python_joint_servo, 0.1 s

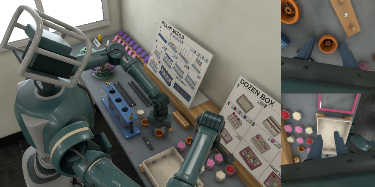R joints 120 75 -107 107 -79 100 -78, 399 -384 230, -1 0 -100, -94 -34 1, 28. L joints 94 0 -117 79 -80 65 -59, 448 -48 20, 0 0 -100, 71 -71 0, 58. Torso joints 365. Base. Camera -9 -725 992, 35 66 -66, 88 -48 -1
right.servo_j([2.100, 1.304, -1.868, 1.867, -1.379, 1.743, -1.355])
right.gripper.move(0.028)
left.servo_j([1.645, -0.001, -2.040, 1.374, -1.397, 1.128, -1.035])
left.gripper.move(0.058)
torso.move(0.365)
base.move(0.000, 0.000, 0.000)

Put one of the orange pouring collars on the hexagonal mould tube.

left.gripper.move(0.018)
